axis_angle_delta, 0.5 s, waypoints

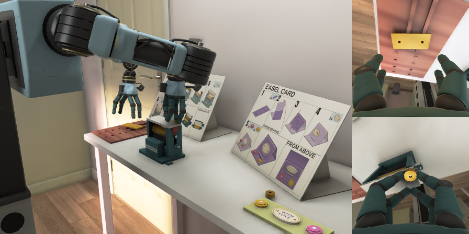R 443 -53 147, -12 4 -99, -35 -94 0, 19, tips 19 -18 131, 19 18 131, -19 7 127, -19 -7 127. L 467 326 85, -18 -4 -98, 24 -97 0, 109, tips 19 62 131, 19 -63 131, -19 -63 131, -19 63 131. Base. Camera -228 -994 479, 57 78 -27, 80 -60 -3

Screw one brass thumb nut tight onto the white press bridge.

right position: 1.9 1.1 0.0; rotation: 0.00 0.00 -1.00 75.1; gripper: 0.4; thumb: 0.0 0.9 -0.3; index: 0.0 -1.4 -0.5; middle: 0.0 -0.1 -0.1; ring: 0.0 0.1 0.0
left position: 0.0 0.0 0.0; gripper: 10.9; thumb: 0.0 0.0 0.0; index: 0.0 0.0 0.0; middle: 0.0 0.1 0.0; ring: 0.0 0.0 0.0
base: 0.0 0.0 0.0
